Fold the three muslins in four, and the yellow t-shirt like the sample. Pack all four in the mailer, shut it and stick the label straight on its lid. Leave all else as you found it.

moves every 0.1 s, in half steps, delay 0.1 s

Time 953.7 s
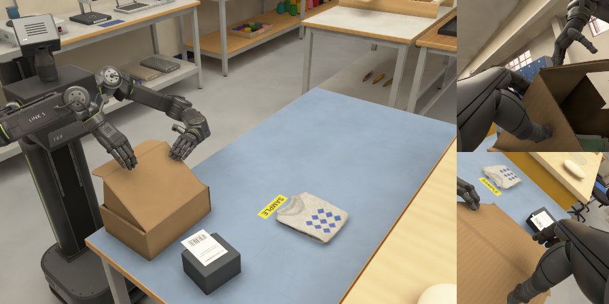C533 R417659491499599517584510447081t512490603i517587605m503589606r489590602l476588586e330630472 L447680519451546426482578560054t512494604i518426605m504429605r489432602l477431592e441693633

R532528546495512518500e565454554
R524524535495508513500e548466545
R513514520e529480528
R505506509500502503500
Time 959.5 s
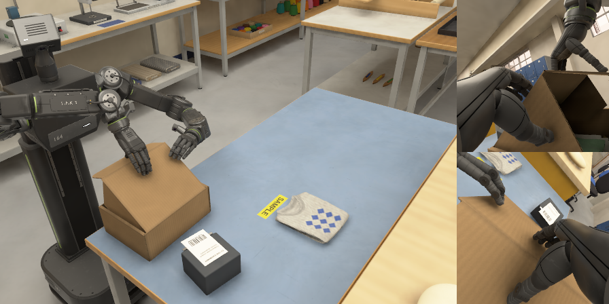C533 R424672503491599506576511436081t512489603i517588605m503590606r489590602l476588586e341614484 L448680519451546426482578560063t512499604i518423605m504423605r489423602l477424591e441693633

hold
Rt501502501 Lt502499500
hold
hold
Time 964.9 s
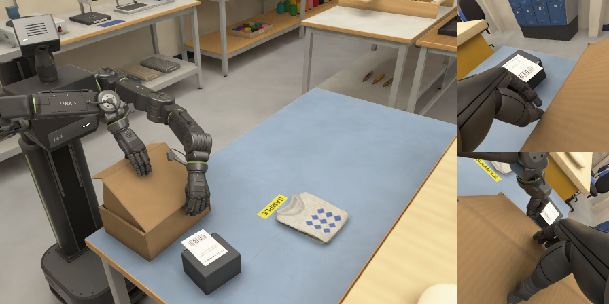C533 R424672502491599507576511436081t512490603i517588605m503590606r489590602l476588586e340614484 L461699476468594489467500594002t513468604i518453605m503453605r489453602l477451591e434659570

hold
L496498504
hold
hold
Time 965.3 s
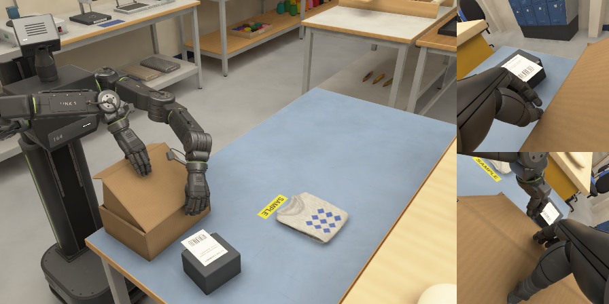C533 R424672502491599507576511436081t512490603i517588605m503590606r489590602l476588586e340614484 L461699477468594489467500594002t512468604i518453605m503453605r489453602l477451591e435659570

Lt500501500
R500500503499500499500
R501502504499500496500
R503508506496500493500 Lt501502501
R505512506493502490500
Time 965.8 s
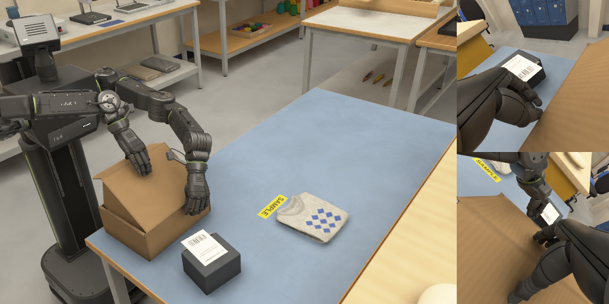C533 R424673503492599506576510436081t512490603i517588605m503590606r489590602l476588586e341614484 L461699477468594489467500594002t512467604i518453605m503453605r489453602l477451591e435659571

R507514504490502490500t502502501
R510516502490500490500
R511516498492500488500t504503501
R511516495493500490500
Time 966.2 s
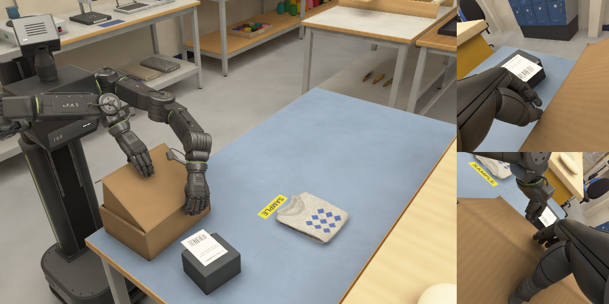C533 R426675503499600501577502436081t511488602i517588605m503590606r489590602l476588586e341614485 L461699477468594489467500594003t512468605i518453605m503453605r489453602l477451591e435659571

R512516492493500493500
R513516491t505506503
R513516491496502496500t505507503
R513516491t505508503 Lt502502500
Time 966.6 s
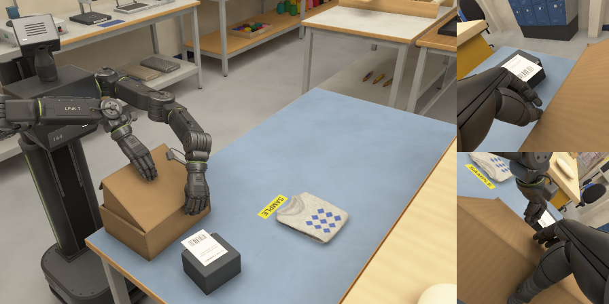C533 R428678501502600498577497436081t511486602i517588605m503590606r489590602l476588586e343616484 L461699477468594489467500594002t512468605i518453605m503453605r489453602l477451591e435659571

R510514490t505509503
R507510493497500497500t505510503
R506508495 Lt502504501
Rt503511504 Lt501505501
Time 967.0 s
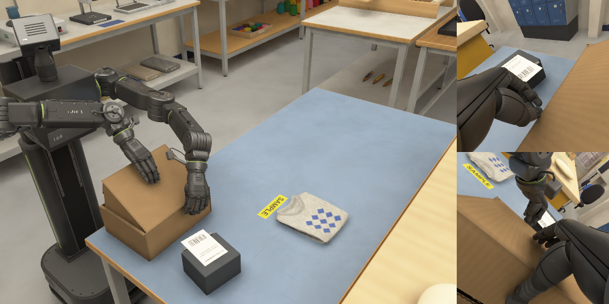C533 R430680500504600497577495436081t514486602i517588605m503590606r489590602l476588586e344617484 L461699477468594489467500594000t513466604i518453605m503453605r489453602l477451591e435659570

Rt503512504 Lt501506502
Rt503513504
Rt502513504 Lt502509502
Rt501514504
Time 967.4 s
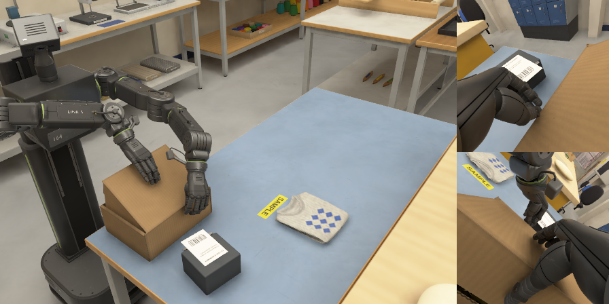C533 R430680500504600496577494436081t515487602i517588605m503590606r489590602l476588586e344617484 L461699477468594489467500594000t512464603i518453605m503453605r489453602l477451591e434659570

Rt500514504 Lt503511503
Rt500515504 Lt503512503
R503506494 Lt503513503
R504508493500502500500t500515504 Lt503514503
R507510490t499514503 Lt503515503
R509512489499502499500 Lt504516504
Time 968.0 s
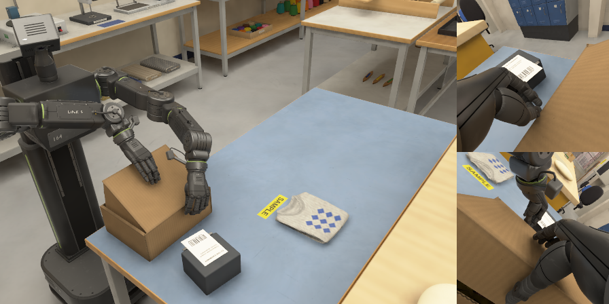C533 R430680500505600496577494436081t514489603i517588605m503590606r489590602l476588586e344618484 L461699477468594489467500594000t512464603i518453605m503453605r489453602l477451591e434659570

R509518489e508506503 Lt504517504
R507522490497502497500t499515504 Lt504518504
R506522492496502496500t499517504 Lt505519504
R505522490495500494500 L496504501t505521504
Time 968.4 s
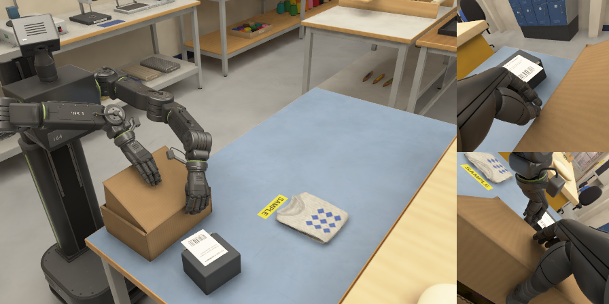C533 R431682499506600496576493436081t513487602i517588605m503590606r489590602l476588586e345618484 L461698477468594488467500594000t511462603i518453606m503453605r489453602l477451591e434659570

R503522492496500496500t500521505 Lt507524505
R503520492496502496500t500521505 Lt507525505
Lt508527505
R506512492 Lt509529504
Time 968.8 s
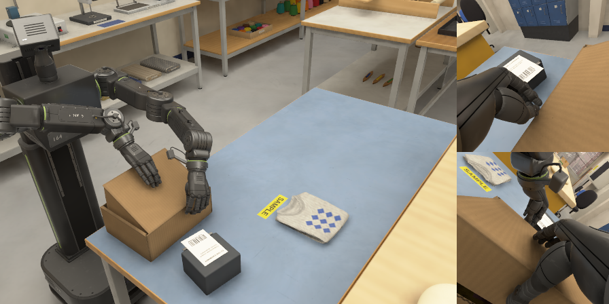C533 R430684500510599493576488436081t513487602i517588605m503590606r489590602l476588586e345618484 L462698477468594488467500594000t510461603i518453606m503452605r489453602l477451591e434658569

Rt500520505 Lt509530504
Rt500519505 Lt510531504
Lt510533504
Rt500520505 Lt511535504
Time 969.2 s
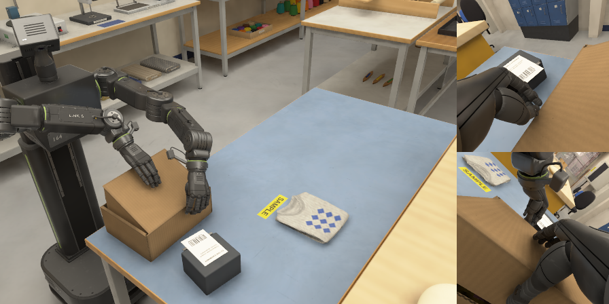C533 R430684500511599492576486436081t512486602i517588605m503590606r489590602l476588586e345618484 L462698477468594488467500594000t510461602i518453606m503452605r489453602l477451591e434658569

Lt512535504
Lt513536504
R507512490499502501500 Lt513536504
R506514492497502500500 Lt513537503
